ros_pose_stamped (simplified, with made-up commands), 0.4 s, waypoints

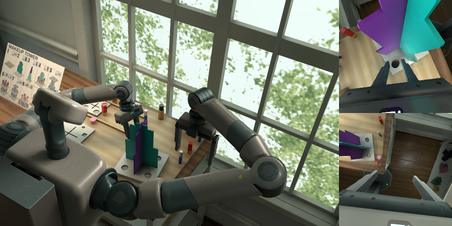R 432 -295 325, 0 0 -100, 0 -100 0, 128. L 562 60 107, -7 -28 -96, -97 25 0, 43. Base. Camera -521 -687 1372, 68 36 -64, 50 -86 5
right_pose: {position: {x: 0.4315, y: -0.2949, z: 0.3251}, orientation: {x: -1.000, y: 0.000, z: 0.001, w: 0.001}}
right_gripper: {position: 0.1280}
left_pose: {position: {x: 0.5616, y: 0.0602, z: 0.1073}, orientation: {x: 0.605, y: -0.782, z: 0.090, w: 0.117}}
left_gripper: {position: 0.0433}
base: {forward: 0.0000, left: 0.0000, turn_left: 0.000}

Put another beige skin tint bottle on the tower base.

right_pose: {position: {x: 0.4314, y: -0.2950, z: 0.3252}, orientation: {x: -1.000, y: 0.000, z: 0.001, w: 0.001}}
left_pose: {position: {x: 0.5918, y: 0.0759, z: 0.1515}, orientation: {x: 0.643, y: -0.752, z: 0.095, w: 0.112}}
base: {forward: -0.0002, left: -0.0001, turn_left: 0.000}
